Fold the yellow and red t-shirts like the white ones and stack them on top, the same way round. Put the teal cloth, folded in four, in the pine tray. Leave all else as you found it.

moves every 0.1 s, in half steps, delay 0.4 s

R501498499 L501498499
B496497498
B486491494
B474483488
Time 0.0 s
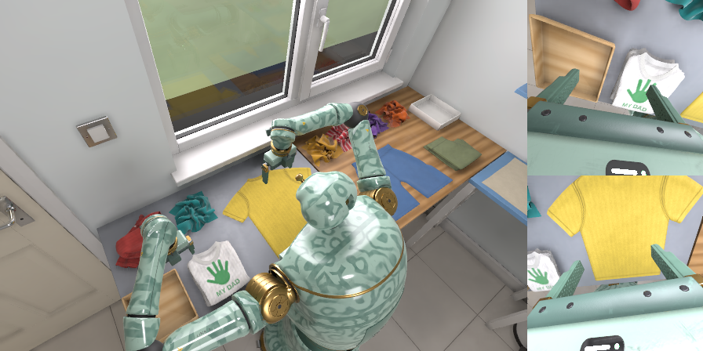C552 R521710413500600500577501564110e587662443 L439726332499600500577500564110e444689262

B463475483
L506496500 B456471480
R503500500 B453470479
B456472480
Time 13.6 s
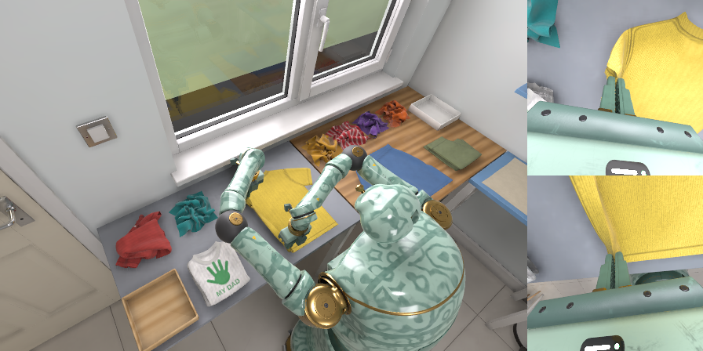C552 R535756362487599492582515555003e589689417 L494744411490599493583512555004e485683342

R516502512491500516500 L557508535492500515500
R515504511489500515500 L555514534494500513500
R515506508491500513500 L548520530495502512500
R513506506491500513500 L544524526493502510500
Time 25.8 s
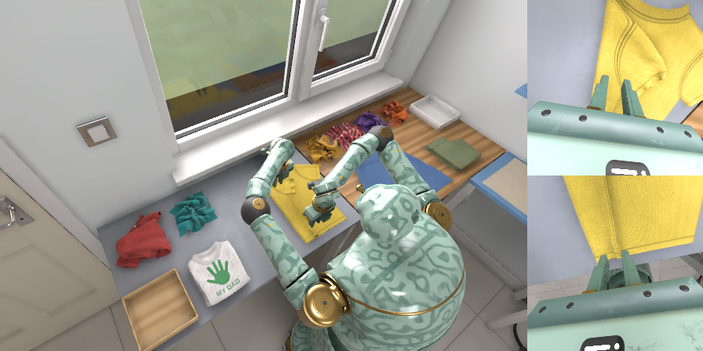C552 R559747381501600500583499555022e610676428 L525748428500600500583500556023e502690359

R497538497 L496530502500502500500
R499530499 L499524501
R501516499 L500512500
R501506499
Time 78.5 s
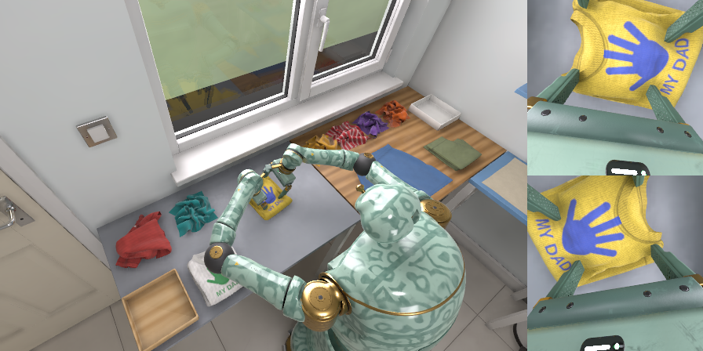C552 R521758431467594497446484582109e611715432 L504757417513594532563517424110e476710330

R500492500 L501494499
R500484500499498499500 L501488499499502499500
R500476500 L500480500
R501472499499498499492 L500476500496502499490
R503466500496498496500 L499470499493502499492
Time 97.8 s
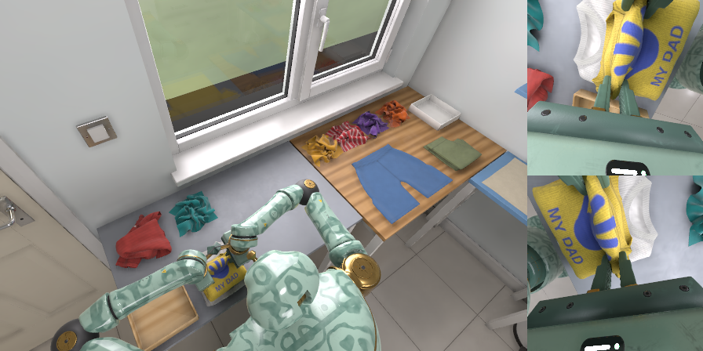C552 R481743343476597508447480583014e545703388 L460742329501597526558520421014e401691272

hold
L499498499
L497498497
hold
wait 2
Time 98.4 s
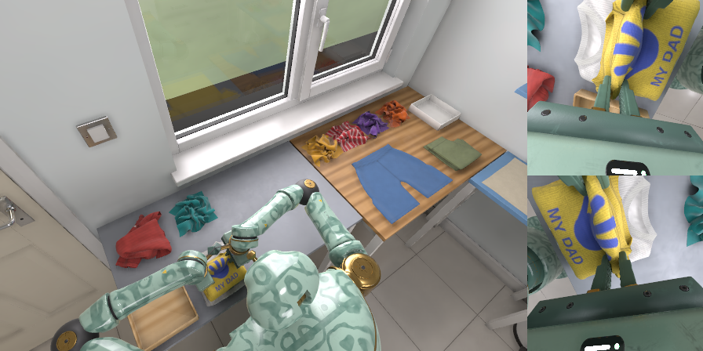C552 R481743343475597508447480583013e545703388 L460742329501597526558521421014e401691272

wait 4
R499498504499500499500 L496498504500500500500
R495496512 L493496510499500499500
R492494517497500497500 L491494516497500497500
R490494520497500497500 L488494519497500497500
R485494522496500496500 L485494522494500497500
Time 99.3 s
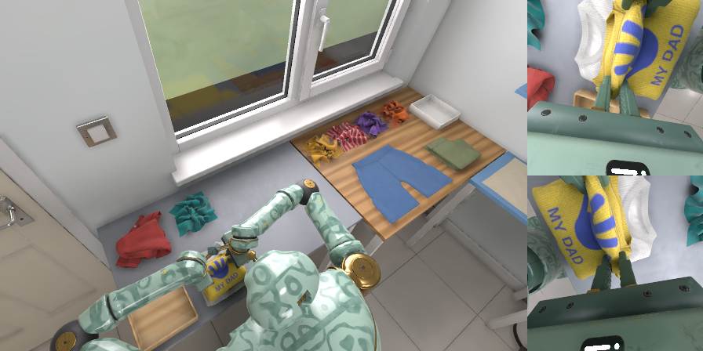C552 R481743343475597508447480583014e545703388 L460742329501597526558521421014e401691272

R483494525496500496500 L484494526494500497500
R483494528494498495500 L483494528494500497500
R482496529493498496500 L480496531494500495500
R479498532493498496500 L478498534494502495500
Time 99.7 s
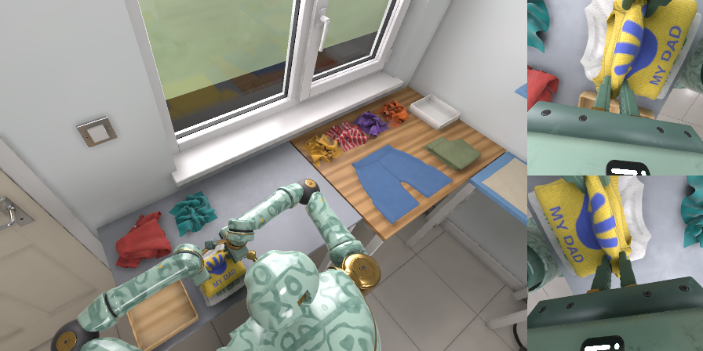C552 R478742347477597505447483583014e546703388 L457741333503597523558517420014e401691272

R476500538494500495500 L476502538493502496500
R474504541493500493500 L474504541493502496500
R472508542491498495500 L472508542491500495500
R476512535493498496500 L475510537491500495500
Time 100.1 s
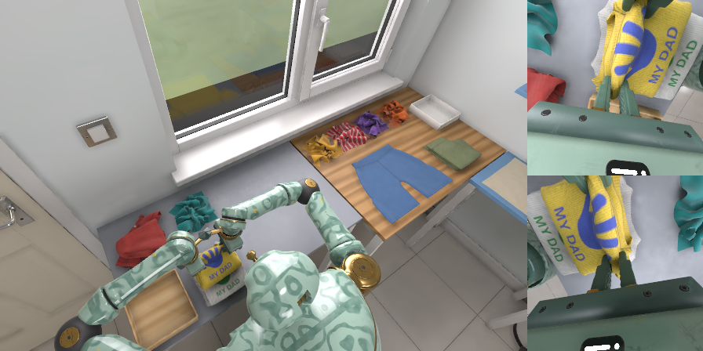C552 R474741353481598500445489583014e546702388 L453740339507598518558511419014e402692274

R483514528493498496500 L481514526493502496500
R491522516 L489524515497502497500
R495530506499500499500 L495530506
R503524497 L501524499
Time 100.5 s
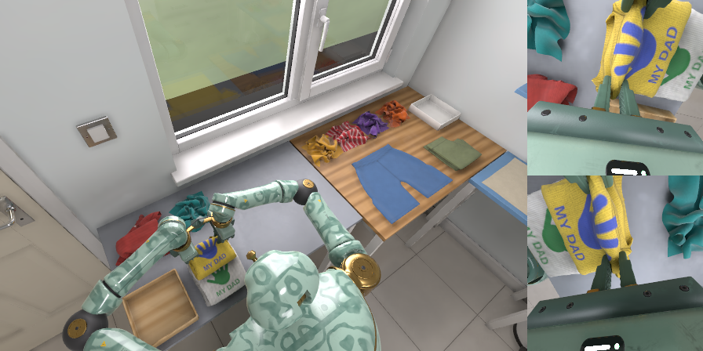C552 R468743362486599494444497583013e544702387 L448742348511599512557503418014e403694279

R507512493 L505512491
R512504484 L510504483
R515504478 L513502477
R515502478 L513502477
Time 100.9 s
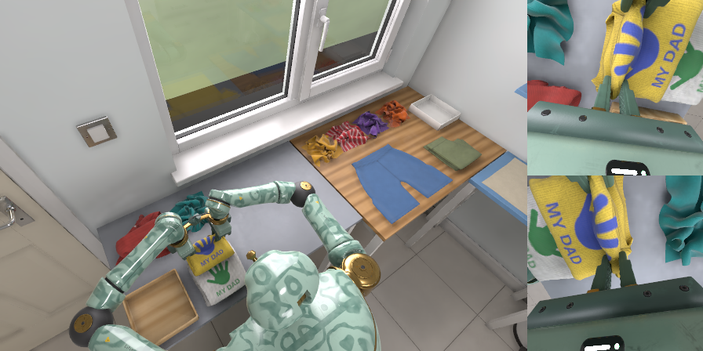C552 R466748365488599492444500583013e542704386 L446747351513599509556500417014e404697282

R515502481 L513500480
R513500482 L513500482
R512500484 L512500484
R511500485 L508500485
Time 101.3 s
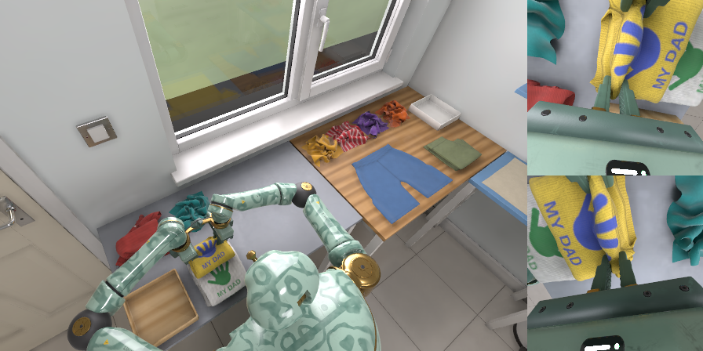C552 R468749361487599492444499583014e544706387 L448748347513599510557501418014e403698280

R509500487 L508500485
R507500490 L508500488
R507502493 L505500491
R505502494
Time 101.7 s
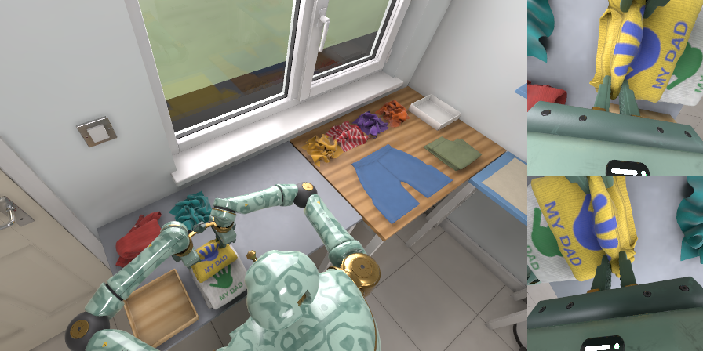C552 R471749358487599492444499583014e545707387 L450748344513599510557501418014e403698278

hold
hold
R501500499
hold
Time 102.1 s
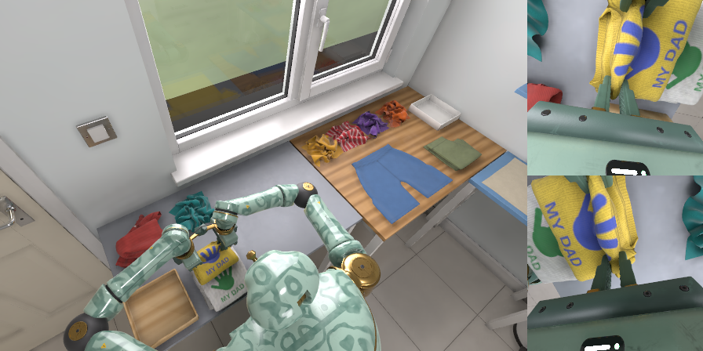C552 R472749356487599492444500583014e545707387 L451748342513599510557501418014e402698278

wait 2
R500500500 L500500500
R497500503 L497500503
R495502506 L495500506
R493502507 L493502507
R492500512 L492502509
R491500513 L491502510499498501500
R489502512500500500500 L491500510
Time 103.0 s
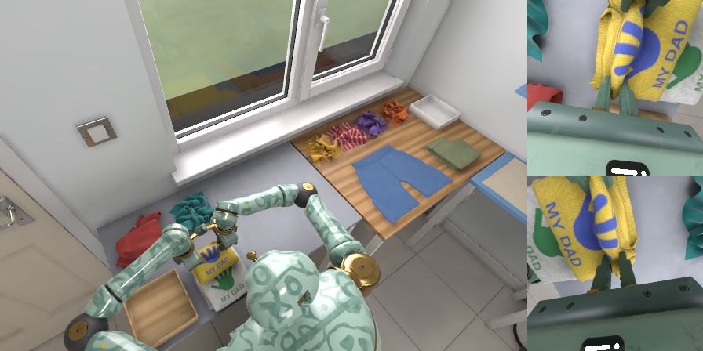C552 R472749357487599492444500583014e545707387 L451748343513599510556501417014e403698278

R489502512 L492500512
R491500510 L492500512
R493500510 L493500510
R493500507 L493500507
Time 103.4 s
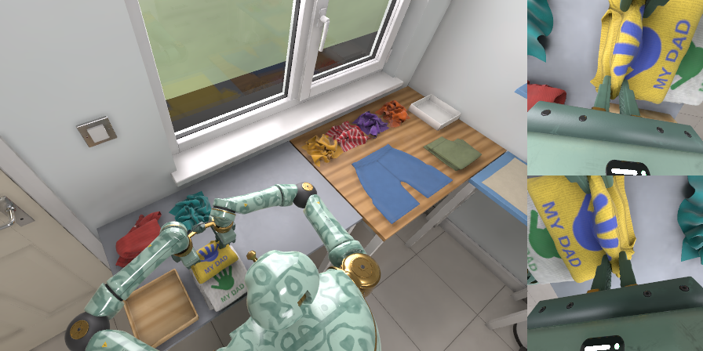C552 R470749358488599491444500583014e544706387 L450748344513599509557500418014e403698279

R495498506 L496500504
L497500503499500499500
hold
R501500499
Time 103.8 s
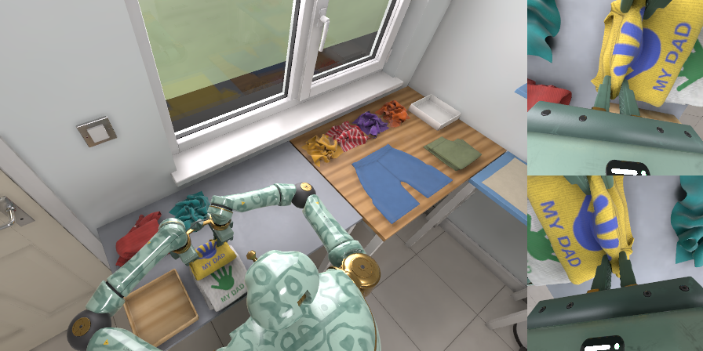C552 R468750361488599491444500583014e543706386 L448748347513599509557500418014e403698280

hold
R501498499 L501498499
R503494500 L501492499501500501500
R503488500 L501486499
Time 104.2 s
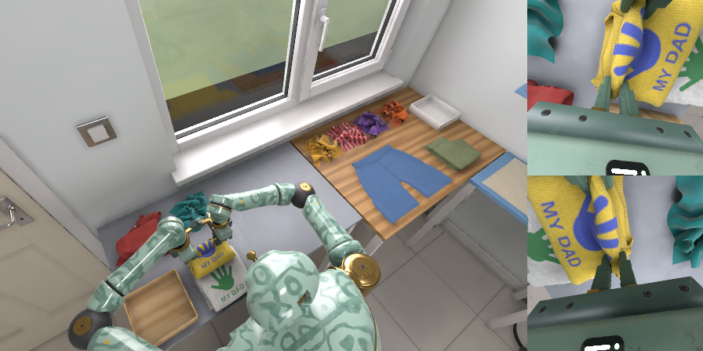C552 R467749362487599491444500583013e543706386 L447749348513599508557499418014e404698280

R504482498 L504482498501500501500
R504478498501500501500 L504480498501500501500
R507476498 L506476497501500501500
R508474497501500501500 L507474495501500501500
R510474492503500503500 L510472492503500503500
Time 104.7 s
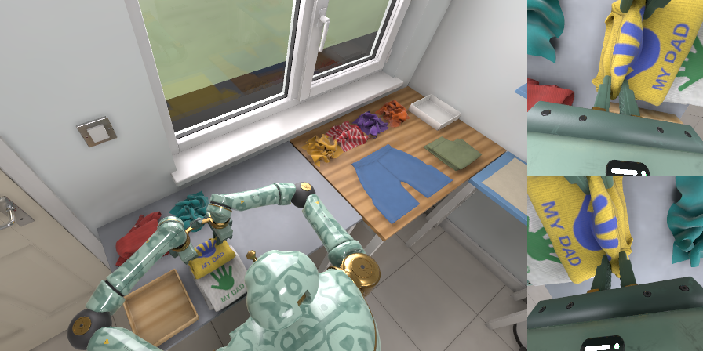C552 R468748362487599491444500583013e543705386 L447747348513599509557500418014e404697280

R511474491 L509472490
R512472489501500501500 L511470488504500501500
R512470487503500503500 L512470487
R513470482504502501500 L513470482503500503500
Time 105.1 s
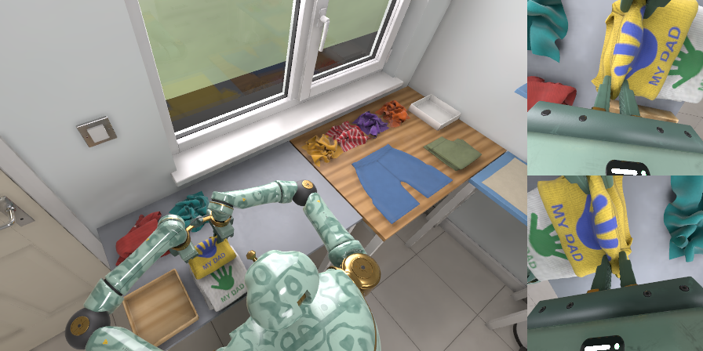C552 R469744361486599492444499583013e544703387 L448743347512599510557502418014e404694280

R516468479506502503500 L516470479504500504500
R520468472506500503500 L519468474506498505500
R524468468506500505500 L522468466507498504500
R525472463506502505500 L525470461507498504500
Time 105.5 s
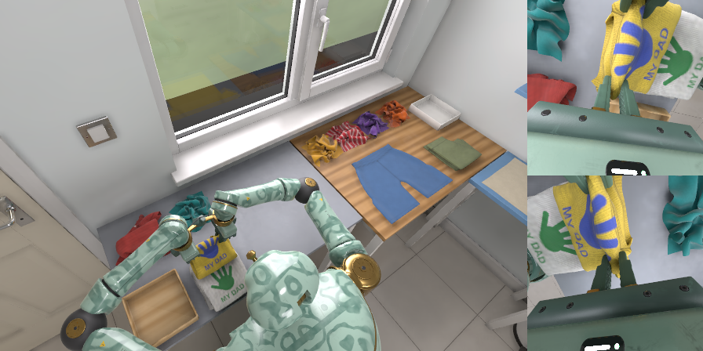C552 R471738359484599494444496583013e545700388 L450737345510599513557505418014e404691279

R528478460507502504500 L525478458504500504500
R529488456507502504500 L528488455504500504500
R530496455507500504500 L529496453507500504500
R532504453506500503500 L532504453507498504500
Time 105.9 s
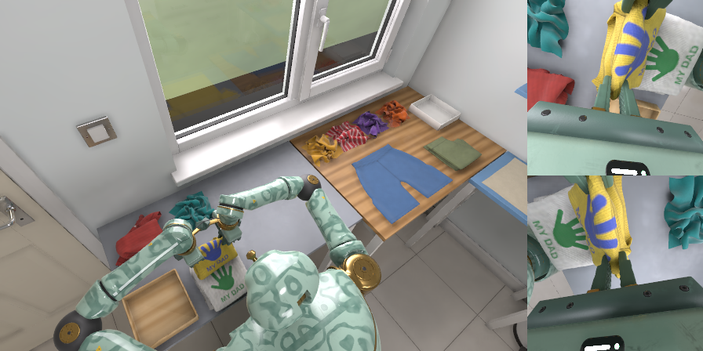C552 R475732354482598498444491583013e546696388 L454731340507598517558510419014e403685276

R531508457506502503500 L530508455504498504500
R523512469506502503500 L521512468504500504500
R510514483506502505500 L510514483504500504500
R500524497506502505500 L500524497504498504500
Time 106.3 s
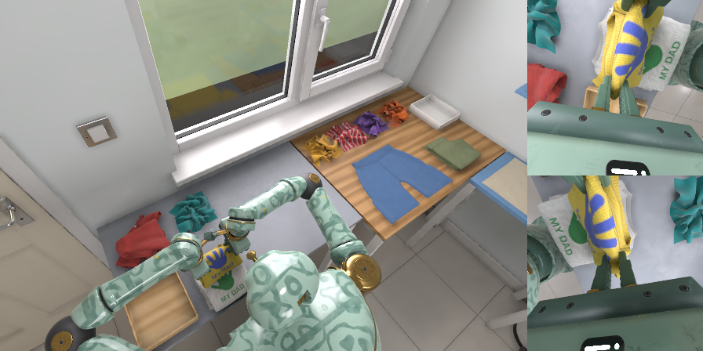C552 R481729345478597504446485583013e546694388 L460728331504597522557516420014e403681272

R496530507506500503500 L495530506507498504500
R494530513506500503500 L492530512
R491526513 L491526513504500504500
R491522516 L490522517
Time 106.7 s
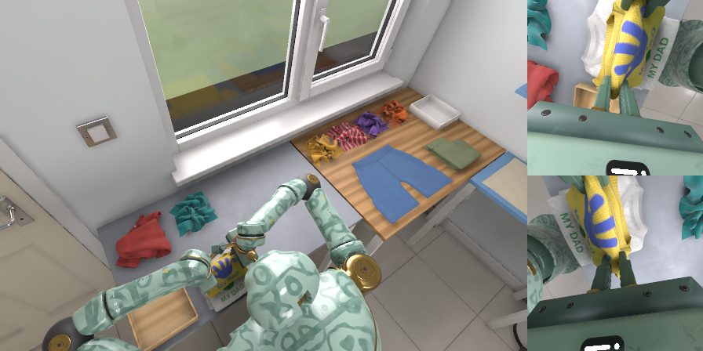C552 R485731339475597508447480583013e545695387 L465730325501597526558521421014e403680272

R490516517501500501500 L490518517
R490514517 L489514515e496524502
R491514513 L491512510
R497512506 L496512504
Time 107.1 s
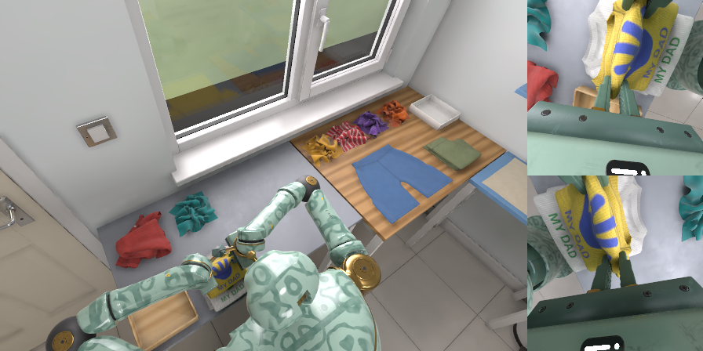C552 R484738341473596511448476582013e545698388 L463737327498596529558525422014e402685273

R501512499 L500514500
R504512496 L504514496
R504512493 L504512493
R505510491 L505510491
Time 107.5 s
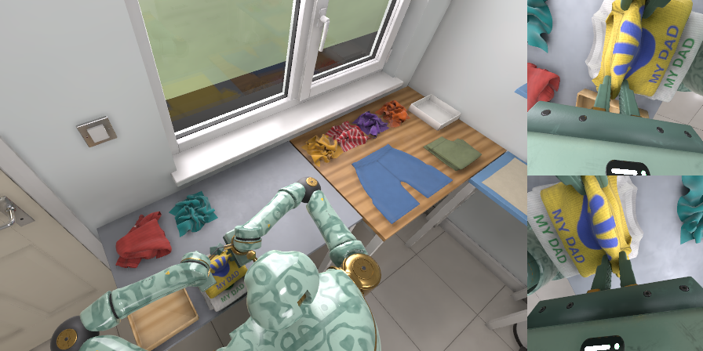C552 R481741344473596512448475582013e547700388 L461740330498596530557525422014e402689273

R507510490 L507510490
R508510491 L507510490
R508508491 L507508490
R507506490 L507506490
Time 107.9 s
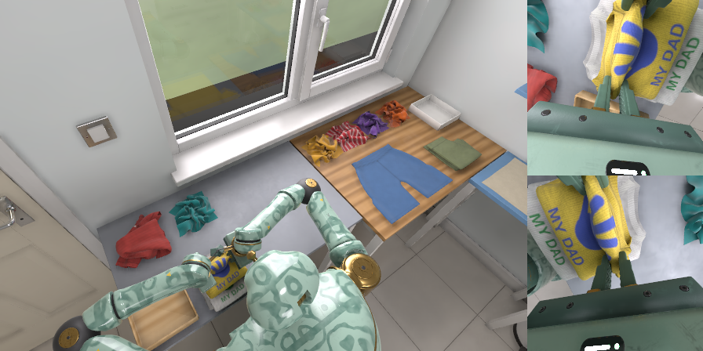C552 R482744344473595512448475582013e547702388 L461743330497595530557526422014e402691274

R507506490 L507504490
L504504493
hold
hold
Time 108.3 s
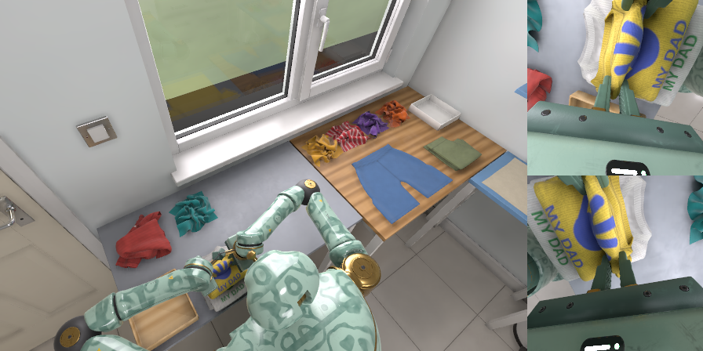C552 R483746342473595512448475582013e546704388 L462745328497595530557526422014e402692274

hold
hold
R500494500 L499492501
R499486501499502499500 L497486503499500499500
